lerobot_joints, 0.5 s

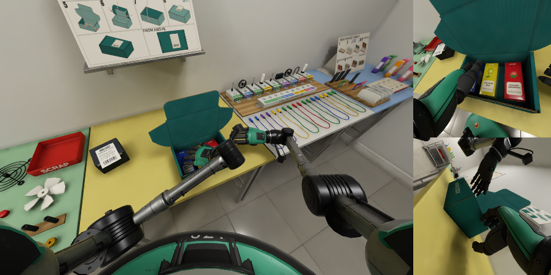R joints 37 15 -4 36 96 -93 -137, 523 -143 910, 35 70 -63, -33 72 61, 53, tips 15 14 125, 22 86 126, 4 80 125, -13 81 122, -28 83 110. L joints 22 3 -56 102 -17 -114 111, 390 -15 945, 15 -18 -97, -50 -86 8, 30, tips 56 -104 74, 27 -143 97, 4 -154 102, -18 -143 100, -40 -123 85. Torso joints 391. Base. Head 0 48. Camera 85 0 1447, 66 0 -75, 0 -100 0
{"right_j1.pos": 36.6, "right_j2.pos": 14.8, "right_j3.pos": -4.2, "right_j4.pos": 35.6, "right_j5.pos": 96.5, "right_j6.pos": -92.6, "right_j7.pos": -137.3, "right_grip.pos": 56, "right_thumb_x.pos": 15.3, "right_thumb_y.pos": 14.3, "right_thumb_z.pos": 124.5, "right_index_x.pos": 21.6, "right_index_y.pos": 85.5, "right_index_z.pos": 125.7, "right_middle_x.pos": 3.7, "right_middle_y.pos": 79.7, "right_middle_z.pos": 125.5, "right_ring_x.pos": -12.8, "right_ring_y.pos": 80.7, "right_ring_z.pos": 122.0, "right_little_x.pos": -27.6, "right_little_y.pos": 83.2, "right_little_z.pos": 109.5, "left_j1.pos": 21.9, "left_j2.pos": 2.6, "left_j3.pos": -55.9, "left_j4.pos": 102.2, "left_j5.pos": -17.0, "left_j6.pos": -114.4, "left_j7.pos": 111.1, "left_grip.pos": 31, "left_thumb_x.pos": 55.9, "left_thumb_y.pos": -103.7, "left_thumb_z.pos": 73.8, "left_index_x.pos": 26.8, "left_index_y.pos": -143.3, "left_index_z.pos": 96.9, "left_middle_x.pos": 4.3, "left_middle_y.pos": -153.6, "left_middle_z.pos": 101.9, "left_ring_x.pos": -17.6, "left_ring_y.pos": -142.6, "left_ring_z.pos": 100.1, "left_little_x.pos": -40.3, "left_little_y.pos": -123.0, "left_little_z.pos": 85.4, "t1.pos": 390.7, "forward.pos": 0.0, "left.pos": 0.0, "turn_left.pos": 0.0, "pan.pos": -0.1, "tilt.pos": 48.1}

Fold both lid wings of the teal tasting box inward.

{"right_j1.pos": 39.0, "right_j2.pos": 16.9, "right_j3.pos": -4.8, "right_j4.pos": 51.5, "right_j5.pos": 96.6, "right_j6.pos": -97.3, "right_j7.pos": -142.0, "right_grip.pos": 66, "right_thumb_x.pos": 15.3, "right_thumb_y.pos": 8.4, "right_thumb_z.pos": 124.5, "right_index_x.pos": 20.9, "right_index_y.pos": 86.0, "right_index_z.pos": 125.8, "right_middle_x.pos": 3.7, "right_middle_y.pos": 86.4, "right_middle_z.pos": 125.5, "right_ring_x.pos": -12.8, "right_ring_y.pos": 86.5, "right_ring_z.pos": 122.0, "right_little_x.pos": -27.6, "right_little_y.pos": 88.3, "right_little_z.pos": 109.5, "left_j1.pos": 18.6, "left_j2.pos": 13.2, "left_j3.pos": -50.0, "left_j4.pos": 121.9, "left_j5.pos": -9.1, "left_j6.pos": -112.8, "left_j7.pos": 60.9, "left_grip.pos": 31, "left_thumb_x.pos": 55.9, "left_thumb_y.pos": -103.7, "left_thumb_z.pos": 73.7, "left_index_x.pos": 27.1, "left_index_y.pos": -143.5, "left_index_z.pos": 96.3, "left_middle_x.pos": 4.0, "left_middle_y.pos": -153.7, "left_middle_z.pos": 101.8, "left_ring_x.pos": -17.3, "left_ring_y.pos": -141.1, "left_ring_z.pos": 101.1, "left_little_x.pos": -39.7, "left_little_y.pos": -122.2, "left_little_z.pos": 85.4, "t1.pos": 390.5, "forward.pos": 0.0, "left.pos": 0.1, "turn_left.pos": 0.0, "pan.pos": 0.0, "tilt.pos": 48.1}
